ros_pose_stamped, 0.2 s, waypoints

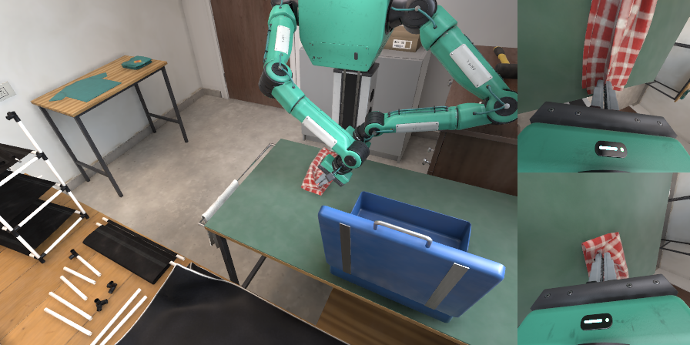R 487 83 788, -1 -58 -81, 1 -81 58, 3. L 292 90 787, -1 -57 -82, 2 -82 57, 4. Base. Camera 1303 418 1610, -61 -46 -65, -52 85 -11
right_pose: {position: {x: 0.4873, y: 0.0826, z: 0.7882}, orientation: {x: 0.952, y: 0.005, z: -0.007, w: 0.306}}
right_gripper: {position: 0.0034}
left_pose: {position: {x: 0.2916, y: 0.0903, z: 0.7869}, orientation: {x: 0.954, y: 0.010, z: -0.006, w: 0.299}}
left_gripper: {position: 0.0035}
base: {forward: 0.0000, left: 0.0000, turn_left: 0.000}

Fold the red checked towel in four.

right_pose: {position: {x: 0.4877, y: 0.0851, z: 0.7796}, orientation: {x: 0.948, y: 0.008, z: -0.007, w: 0.319}}
right_gripper: {position: 0.0000}
left_pose: {position: {x: 0.2908, y: 0.0937, z: 0.7778}, orientation: {x: 0.949, y: 0.009, z: -0.005, w: 0.314}}
left_gripper: {position: 0.0051}
base: {forward: 0.0000, left: -0.0001, turn_left: 0.000}
